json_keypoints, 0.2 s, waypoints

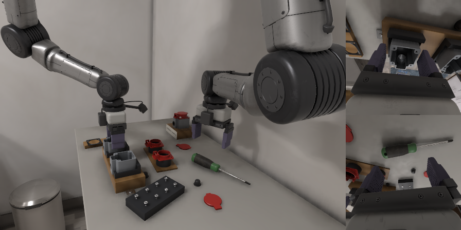R 274 -192 107, 0 0 -100, -34 -94 0, 94. L 197 104 78, 0 0 -100, -71 -70 0, 69. Base. Camera -353 -271 372, 91 30 -30, 33 -94 4
{"right": {"points": [274.5, -191.5, 226.8, 293.8, -138.2, 106.7, 255.0, -245.4, 106.9]}, "left": {"points": [196.8, 103.7, 198.3, 165.6, 72.6, 78.1, 229.1, 135.1, 78.4]}, "base": [0.0, 0.0, 0.000]}

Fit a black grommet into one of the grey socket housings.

{"right": {"points": [221.1, -184.3, 195.8, 222.3, -147.5, 75.7, 219.9, -221.5, 75.9]}, "left": {"points": [196.8, 103.5, 222.3, 165.6, 72.6, 102.0, 229.0, 135.1, 102.5]}, "base": [-0.1, -0.2, 0.000]}
